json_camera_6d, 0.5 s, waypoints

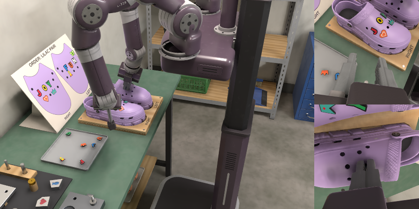R -138 -82 1473, -23 58 78, -95 -32 -4, 4. L -181 7 1218, -9 16 98, 100 -2 10, 32. Base. Camera 903, -1 -81 -58
{"right": {"position": [-0.138, -0.082, 1.473], "rotation": [-0.225, 0.748, -0.625, -0.947, -0.320, -0.042], "gripper": 0.004}, "left": {"position": [-0.181, 0.007, 1.218], "rotation": [-0.033, -0.987, 0.157, 0.995, -0.018, 0.098], "gripper": 0.032}, "base": [0.000, 0.000, 0.000]}

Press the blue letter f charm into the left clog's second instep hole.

{"right": {"position": [-0.138, -0.080, 1.485], "rotation": [-0.249, 0.754, -0.608, -0.961, -0.270, 0.059], "gripper": 0.007}, "left": {"position": [-0.182, 0.005, 1.219], "rotation": [-0.035, -0.987, 0.160, 0.995, -0.019, 0.100], "gripper": 0.032}, "base": [0.000, 0.000, 0.001]}
